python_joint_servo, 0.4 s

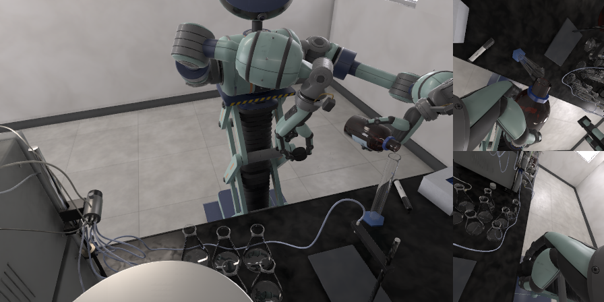R joints 125 10 -116 82 -56 97 -10, 524 -41 1090, 10 32 -94, -33 -89 -33, 28, tips 15 22 124, 24 65 125, 7 65 125, -10 43 56. L joints 67 48 -45 87 120 -101 110, 505 179 1092, -40 -91 -9, -8 -6 100, 61, tips 17 -12 125, 21 -88 127, 4 -88 126, -13 -89 122. Torso joints 379. Camera 1117 -346 1594, -79 15 -60, 23 97 -6
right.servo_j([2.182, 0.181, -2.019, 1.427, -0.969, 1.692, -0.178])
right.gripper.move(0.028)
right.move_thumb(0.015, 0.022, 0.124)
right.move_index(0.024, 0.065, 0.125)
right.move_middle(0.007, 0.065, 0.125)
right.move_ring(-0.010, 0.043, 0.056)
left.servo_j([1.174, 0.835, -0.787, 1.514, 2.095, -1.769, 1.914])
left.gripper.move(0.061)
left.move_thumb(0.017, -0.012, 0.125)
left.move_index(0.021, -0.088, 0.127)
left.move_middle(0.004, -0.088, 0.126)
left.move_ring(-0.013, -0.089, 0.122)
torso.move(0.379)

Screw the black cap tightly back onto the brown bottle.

right.servo_j([2.182, 0.182, -2.019, 1.429, -0.969, 1.691, -0.177])
right.gripper.move(0.013)
right.move_thumb(0.016, 0.037, 0.121)
right.move_index(0.023, 0.058, 0.123)
right.move_middle(0.006, 0.057, 0.122)
right.move_ring(-0.010, 0.042, 0.056)
left.servo_j([1.176, 0.829, -0.787, 1.500, 2.120, -1.777, 1.940])
left.gripper.move(0.046)
left.move_thumb(0.018, -0.054, 0.113)
left.move_index(0.021, -0.070, 0.126)
left.move_middle(0.005, -0.065, 0.122)
left.move_ring(-0.012, -0.083, 0.121)
